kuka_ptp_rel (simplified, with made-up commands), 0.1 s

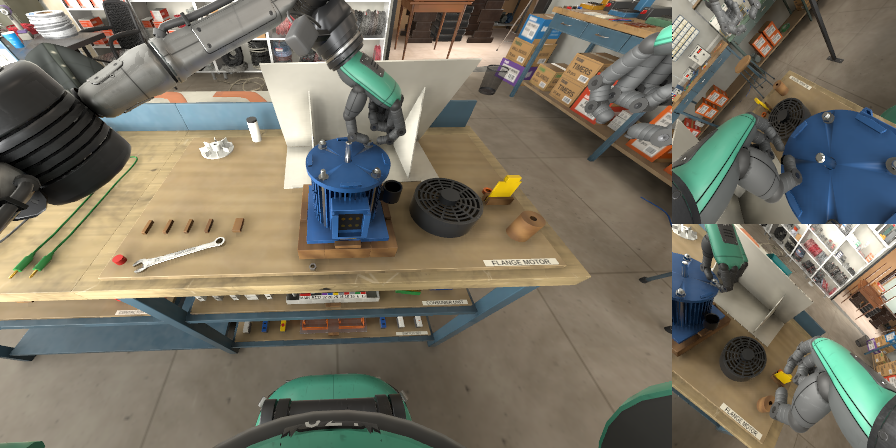R joints 150 96 -101 128 96 -90 25, 375 -332 277, 1 1 -100, 98 17 1, 11, tips 17 29 106, 17 66 108, 6 43 74, -10 41 66, -21 39 60. L joints 100 13 -76 68 113 -79 -49, 512 -81 183, 2 0 -100, 24 97 0, 2, tips 25 -36 105, 18 -63 108, 6 -43 71, -9 -40 63, -21 -40 57. Torso joints 226. Base. Head -2 43. Camera 141 -4 411, 63 -2 -78, -3 -100 0

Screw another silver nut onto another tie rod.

R: PTP_REL {A1 0.21, A2 0.41, A3 0.25, A4 0.31, A5 0.14, A6 -0.30, A7 -0.05}
R: GRIP(10.8)
L: PTP_REL {A1 1.37, A2 3.42, A3 -2.03, A4 7.22, A5 -5.29, A6 5.44, A7 14.67}
L: GRIP(20.3)
L: SET_thumb({thumb_x -2.3, thumb_y 2.2, thumb_z -0.4})
L: SET_ring({ring_x -1.0, ring_y -0.2, ring_z -0.6})
SET_base({forward 0.4, left 0.2, turn_left 0.04})
